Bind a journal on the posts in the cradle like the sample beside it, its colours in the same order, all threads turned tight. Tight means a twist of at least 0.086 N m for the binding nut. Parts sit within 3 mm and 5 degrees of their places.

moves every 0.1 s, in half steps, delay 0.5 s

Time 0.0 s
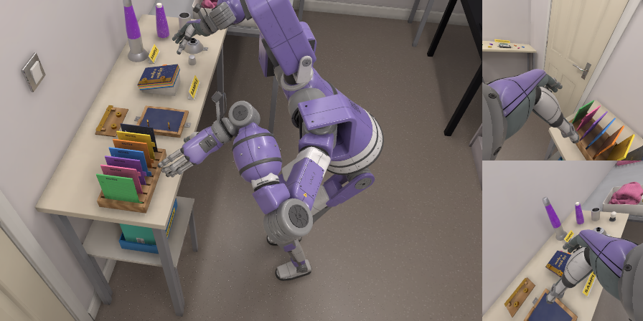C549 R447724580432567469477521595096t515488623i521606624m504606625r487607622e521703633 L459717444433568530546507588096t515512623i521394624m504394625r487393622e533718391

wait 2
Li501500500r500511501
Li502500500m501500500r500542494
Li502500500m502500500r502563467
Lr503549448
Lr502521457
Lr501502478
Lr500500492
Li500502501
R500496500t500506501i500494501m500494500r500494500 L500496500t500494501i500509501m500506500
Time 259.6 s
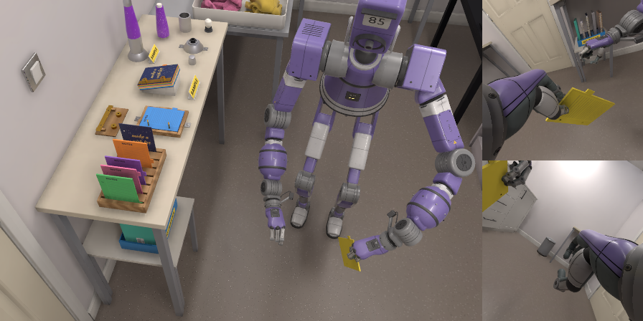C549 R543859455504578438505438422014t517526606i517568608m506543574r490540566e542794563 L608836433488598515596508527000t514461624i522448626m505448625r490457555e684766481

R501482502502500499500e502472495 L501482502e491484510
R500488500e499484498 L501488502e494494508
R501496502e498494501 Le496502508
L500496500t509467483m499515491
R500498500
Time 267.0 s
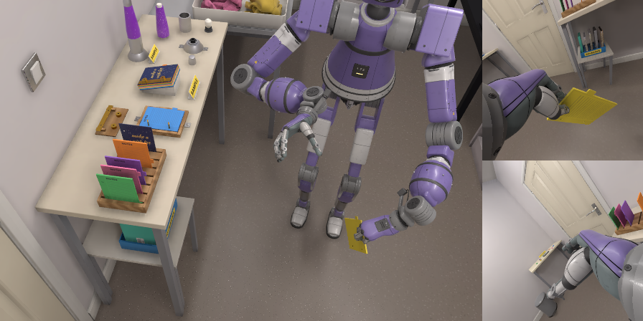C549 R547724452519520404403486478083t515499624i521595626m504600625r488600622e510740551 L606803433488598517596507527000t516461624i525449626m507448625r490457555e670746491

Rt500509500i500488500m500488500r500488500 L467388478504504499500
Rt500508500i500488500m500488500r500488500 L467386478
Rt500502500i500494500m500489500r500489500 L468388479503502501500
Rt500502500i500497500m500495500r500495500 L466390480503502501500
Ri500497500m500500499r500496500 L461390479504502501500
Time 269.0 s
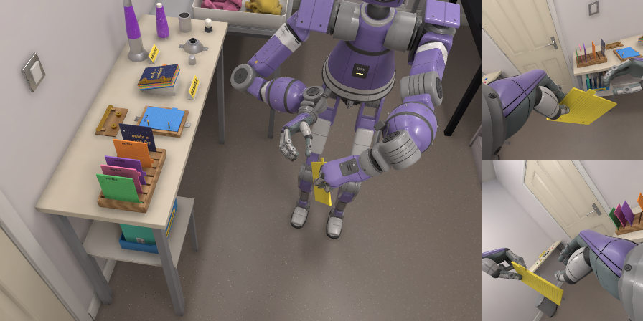C549 R547723452519519404403486478022t515529624i521566625m504566626r488566622e510740551 L557714420489596525598505521000t516461624i525449626m507448625r490457555e621678474

hold
L500498500500500500500
B500500498
B502502493
B504505486
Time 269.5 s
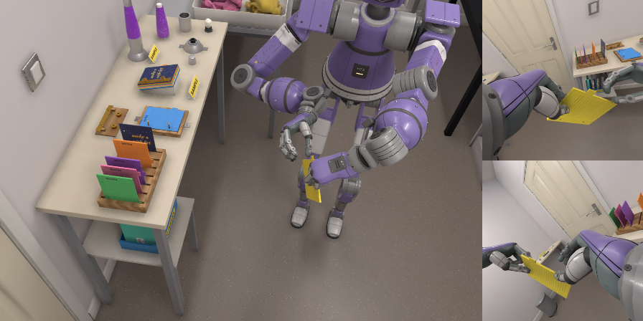C549 R547723452519520404403486478022t515529624i521566625m504566626r488566622e510740551 L554715421490596525598505521000t516461624i525449626m507448625r490457555e620680474

B507508478
B509511470
B512513462
B513515456
R500500500 L500500500 B515517450
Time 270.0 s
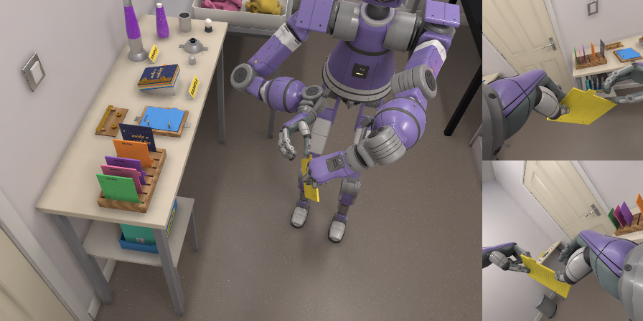C549 R545723452517520403403486480022t515529624i521566625m504566626r488566622e510740552 L551715422490596525598505519000t516461624i525449626m507448625r490457555e618680473

B517520443
B520522437
B522523431
B523524427
B524526423
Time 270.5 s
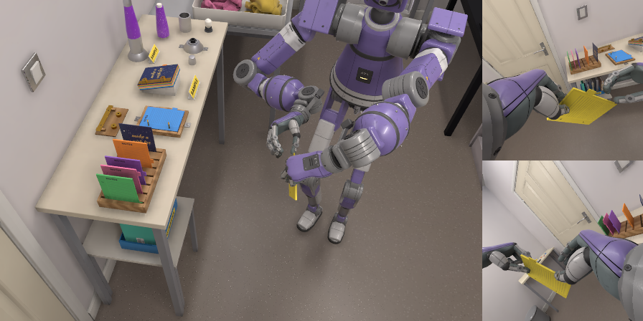C549 R534723455503520402401486494022t515529624i521566625m504566626r488566622e513740559 L536715424494596526600505505000t516461624i525449626m507448625r490457555e609680465

B525526422
B526527417
B527528414
B527529415
B528529413
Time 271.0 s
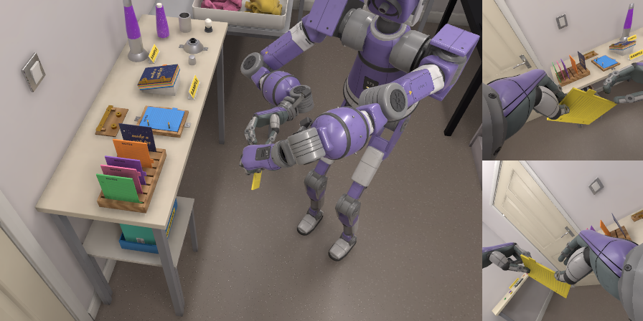C549 R513723465476520405403486521022t515529624i521566625m504566626r488566622e521740569 L506715435502596527597505477000t516461624i525449626m507448625r490457555e590680455

B527529413
B527528414
B526528416
B526527418
B525526421
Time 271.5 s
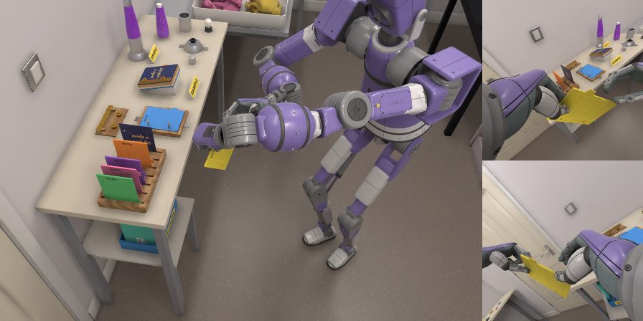C549 R496723480451520415413486548022t515529624i521566625m504566626r488566622e533740579 L481715453509596525587505451000t516461624i525449626m507448625r490457555e565680449

B524525425
B522524429
B520522434
B518521440
B517519444
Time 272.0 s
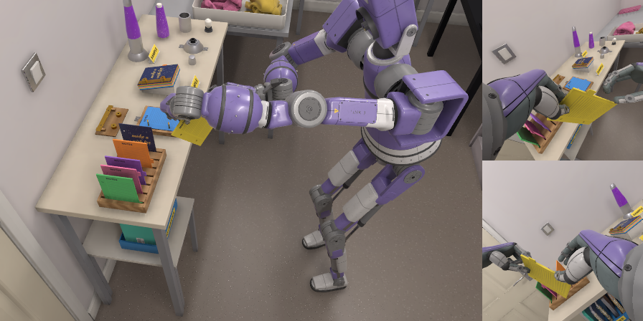C549 R483723502427520434432486572022t515529624i521566625m504566626r488566622e548740585 L460715481516596521568505427000t516461624i525449626m507448625r490457555e539680451

B515517451
B513514458
Lt507466482m498514492 B511512464
B508510472
B506507480
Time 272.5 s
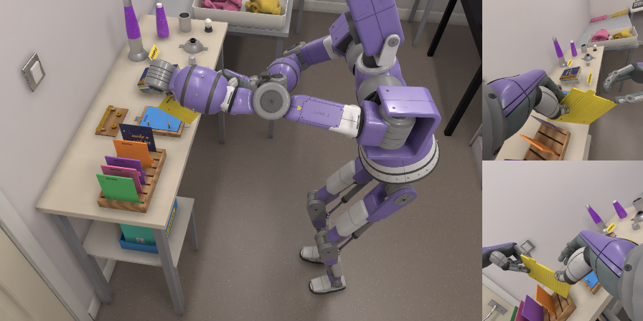C549 R477723520414520453450486586022t515529624i521566625m504566626r488566622e561740586 L450715505521596517549505413000t516461624i525449626m507448625r490457555e520680458

B504504488
Li494519491m503512494 B503502494
B509503498
B523505500
Lt505467483i495521490m502512493 B539508500
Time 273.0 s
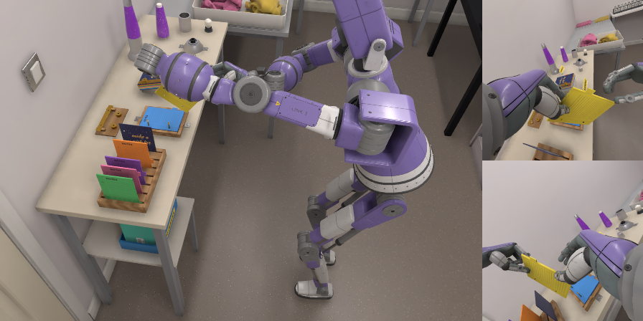C549 R476723530409520464461486591022t515529624i521566625m504566626r488566622e567740585 L447715519523596514538505408000t516462624i525448626m502448625r490457555e511680463

B549511500
B548511500
Lt504467482i495521489m504512493 B540509500
B524505499
hold
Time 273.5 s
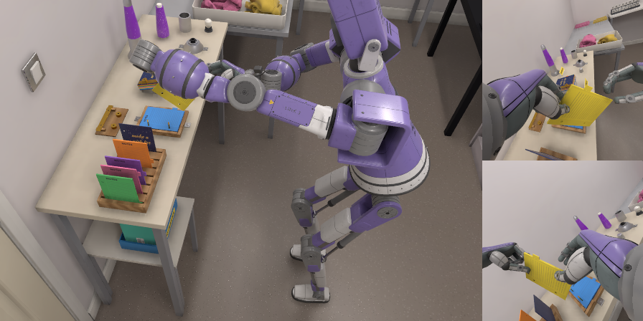C549 R465723531408519465462486592022t515529624i521566625m504566626r488566622e559740584 L436715520522596514537505407000t517461624i523447626m502449625r490457555e501680463

Lt503467482m504513492
hold
hold
hold
hold
